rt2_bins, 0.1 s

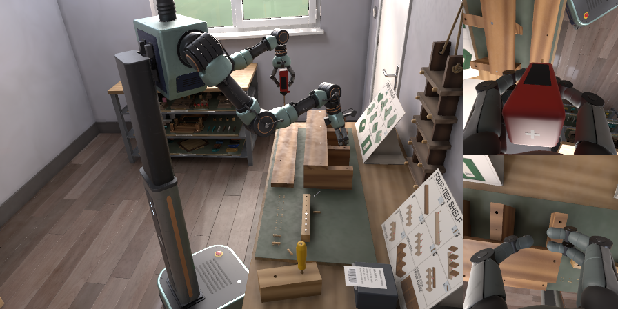R 606 -320 1013, 22 -13 -97, -49 -87 1, 19, tips 0 -19 129, 12 17 131, -12 17 130. L 649 147 1132, 3 -5 -100, -82 57 -5, 35, tips 0 25 144, 12 -28 146, -12 -28 147. Base. Camera -381 -1300 1784, 37 78 -51, 87 -48 -10

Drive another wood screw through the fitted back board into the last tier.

0 128 127 128 128 128 128 218 128 128 128 128 128 128 128 128 128 128 127 128 128 128 128 214 128 128 128 128 128 128 128 128 128 128 127 128
